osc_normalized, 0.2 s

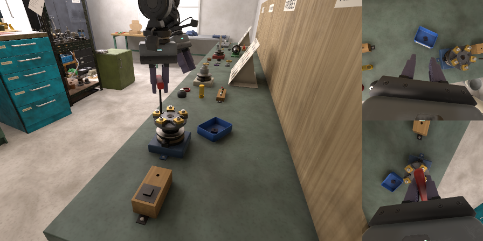R 324 58 235, 0 0 -100, -90 -43 0, 21. L 350 295 237, 48 -15 -87, -31 -95 0, 36. Base. Camera 526 -423 424, -24 84 -50, 96 28 1

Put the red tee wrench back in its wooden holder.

[0.022, -0.066, 0.003, 0.000, 0.013, 0.368, 0.99, 0.000, 0.000, 0.000, 0.000, 0.000, 0.000, 0.24, 0.000, 0.000, 0.000]
